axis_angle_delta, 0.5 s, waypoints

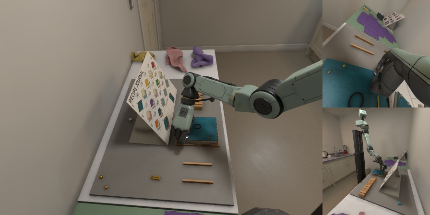R 530 -263 46, 2 2 -100, 34 94 3, 12, tips 22 35 129, 24 78 130, 8 53 90, -13 48 79. Base. Camera 499 372 817, 15 -73 -67, -99 -12 -8

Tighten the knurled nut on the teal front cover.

position: 0.0 0.1 0.1; rotation: 0.04 0.09 0.99 7.6; gripper: 1.1; thumb: -0.1 -0.1 -0.1; index: 0.0 -0.1 -0.1; middle: 0.0 0.0 0.0; ring: 0.0 0.0 0.0
